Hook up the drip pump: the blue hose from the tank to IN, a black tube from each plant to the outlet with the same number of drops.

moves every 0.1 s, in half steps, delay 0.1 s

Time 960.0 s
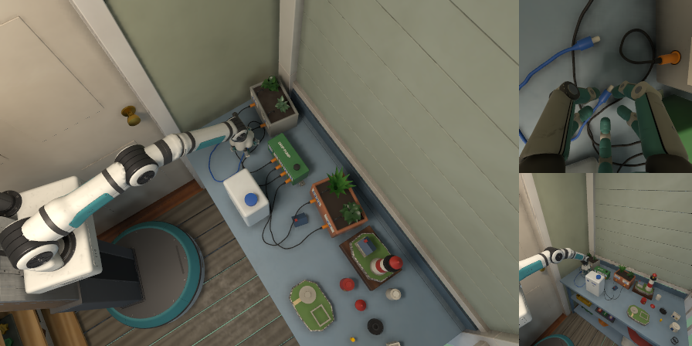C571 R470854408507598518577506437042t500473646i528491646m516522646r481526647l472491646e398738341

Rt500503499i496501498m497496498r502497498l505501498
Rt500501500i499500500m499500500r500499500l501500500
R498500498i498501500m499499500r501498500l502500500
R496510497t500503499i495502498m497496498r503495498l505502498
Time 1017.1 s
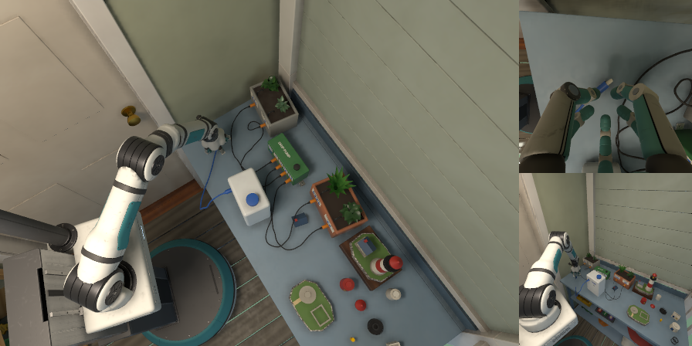C571 R439852407501598519593506464038t500473646i526491647m516522647r484522647l474491646e413711335

hold
R498498498
R496500497500502500500t500498500i502500500m501501500r499501500l499500500
R492512501500514500500
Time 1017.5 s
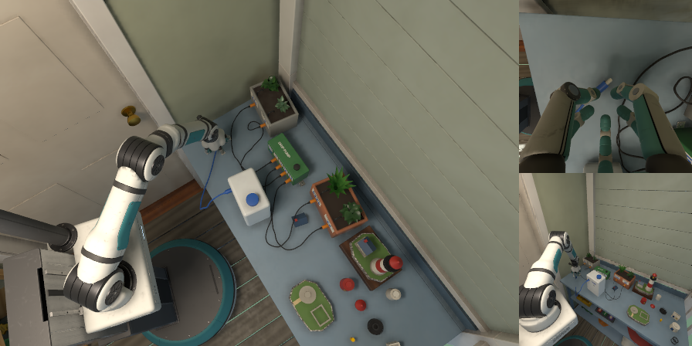C571 R439852407501598519593506463038t500473646i526491647m516522647r484522647l474491646e413712335

R487526504500526500500
R485532504498530500500l499500500
R487532504498528500500
R492530501500518500500
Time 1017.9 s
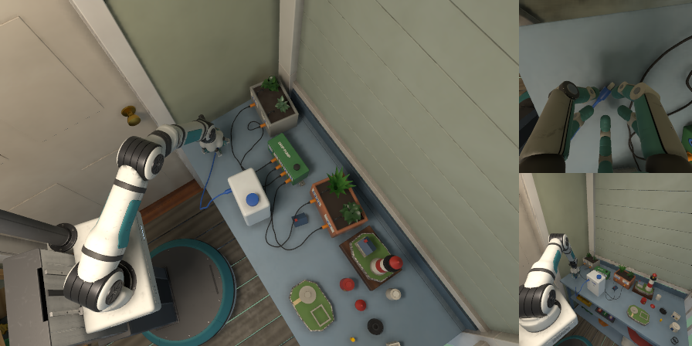C571 R437858409504598517585506447041t500471646i527491647m517523647r483523647l473491646e411716337

R496524497
R500516498
R500512498
R499510496
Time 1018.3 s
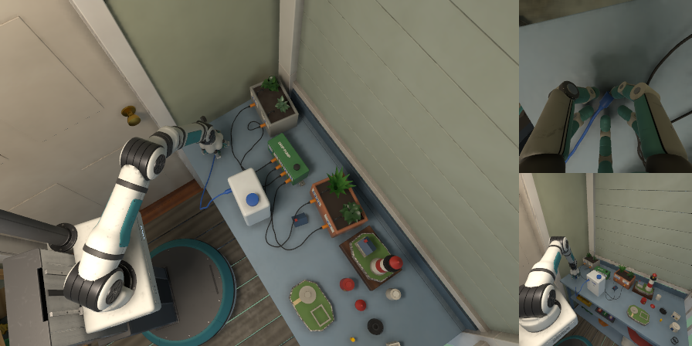C571 R436864409505598517582506443041t500471646i527491647m517523647r483523647l473491646e411722339

R498506498
R498504498
R499504496i499500500
R499504496
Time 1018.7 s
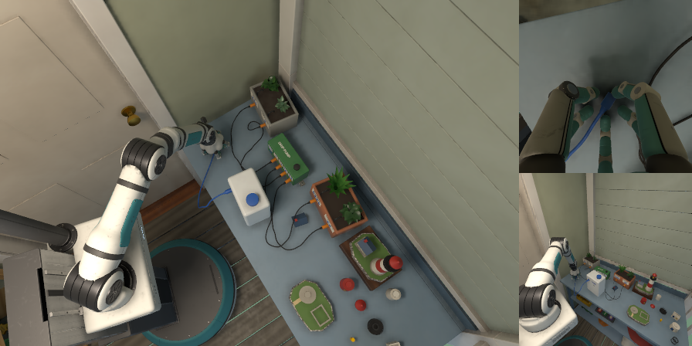C571 R436865409505598517582506443041t500471646i528491647m517523647r483523647l473491646e411722339

hold
Ri498500499
R499502496
hold
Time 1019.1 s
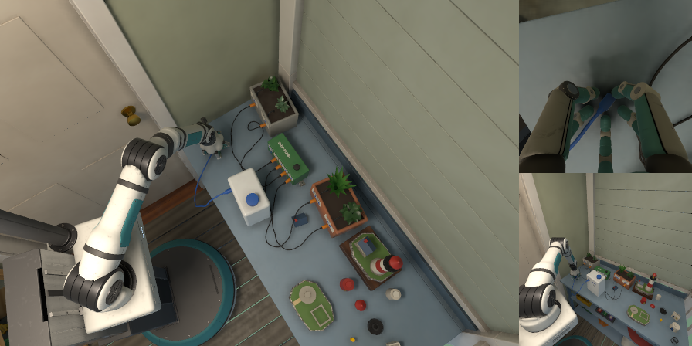C571 R436865409505598517582506443040t500471646i528491647m517523647r484523646l473491646e411723339

hold
Ri498500500r499501501l499500501
hold
Ri499500500
